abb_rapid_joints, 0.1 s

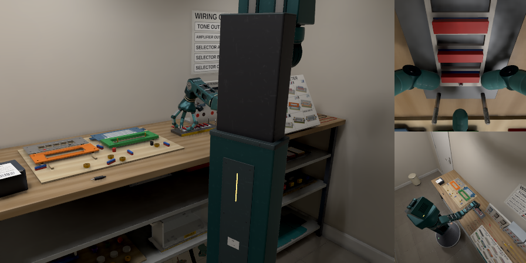R joints -74 42 66 -4 -74 -146, 201 564 28, -29 8 -95, -68 -72 15, 50, tips 0 -34 139, 30 17 140, -28 16 138. Torso joints 665. Base. Camera -1008 -485 503, 75 59 -29, 62 -78 2
MoveAbsJ [-74.3,42.2,66.0,-4.0,-74.1,-145.9], vmax, fine, tool0;
g_MoveTo 50.4;
Set_thumb [0.0,-33.7,139.3];
Set_index [29.7,17.1,139.6];
Set_middle [-28.2,16.3,138.4];
Set_torso [664.9];
Set_base [0.0,0.0,0.0];

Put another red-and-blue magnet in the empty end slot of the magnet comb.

MoveAbsJ [-74.3,42.5,67.2,-4.0,-75.5,-146.0], vmax, fine, tool0;
g_MoveTo 51.0;
Set_thumb [0.0,-33.1,139.5];
Set_index [30.1,17.7,140.1];
Set_middle [-28.6,16.3,138.6];
